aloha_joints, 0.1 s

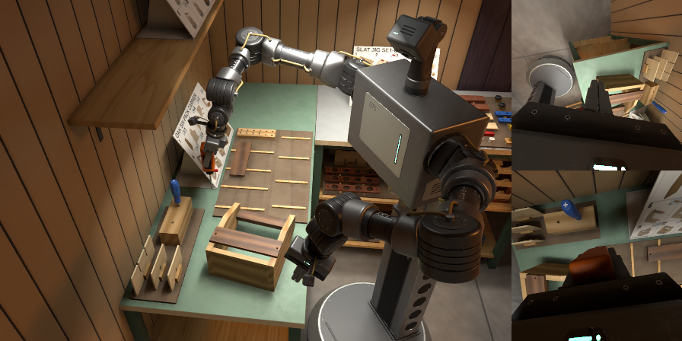R joints 103 48 -112 104 -72 -12 169, 570 -385 268, 29 -13 -95, -40 -91 0, 42. L joints 115 42 -120 122 -53 0 29, 499 223 309, 21 -24 -95, 62 -72 31, 0. Torso joints 909. Base. Camera 822 851 1264, -25 -72 -65, -93 36 -3
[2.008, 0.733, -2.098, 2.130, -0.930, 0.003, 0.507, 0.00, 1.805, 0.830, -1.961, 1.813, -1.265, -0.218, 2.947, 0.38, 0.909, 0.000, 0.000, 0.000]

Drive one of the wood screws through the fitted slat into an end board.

[2.009, 0.736, -2.098, 2.133, -0.930, 0.001, 0.507, 0.05, 1.828, 0.999, -1.989, 1.910, -1.245, -0.242, 2.855, 0.29, 0.909, 0.000, 0.000, 0.000]
